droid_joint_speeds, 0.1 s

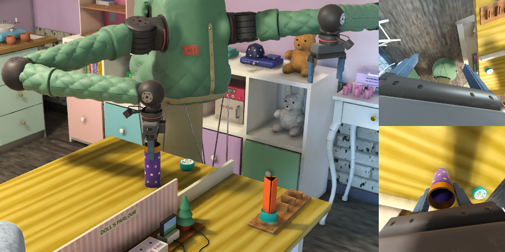R joints 71 72 -76 123 -98 89 -11, 619 -380 118, 0 1 -100, -89 47 0, 53. L joints 103 52 -89 113 102 -97 62, 700 226 338, 0 0 -100, 0 -100 0, 110. Torso joints 589. Base. Camera 2237 -949 873, -86 37 -36, 39 92 1

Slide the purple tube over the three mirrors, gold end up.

[0.12, -0.01, 0.10, 0.02, 0.14, 0.16, 0.02, 0.52, 0.00, 0.00, 0.00, 0.00, 0.00, 0.00, 0.00, 0.00, 0.001, 0.000, 0.000, 0.00]
